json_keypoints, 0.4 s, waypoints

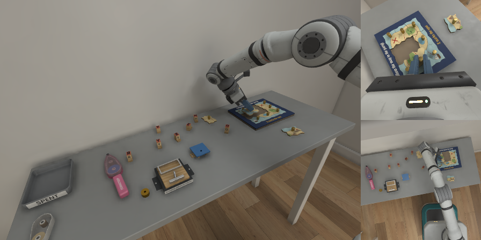R 692 64 53, -22 -63 -74, -94 33 0, 11. Camera 84 527 465, 83 -19 -53, -28 -96 -9
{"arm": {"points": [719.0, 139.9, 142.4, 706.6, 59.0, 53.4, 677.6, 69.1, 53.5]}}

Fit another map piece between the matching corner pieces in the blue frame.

{"arm": {"points": [719.6, 140.0, 127.1, 702.3, 60.8, 38.1, 683.4, 67.3, 38.2]}}
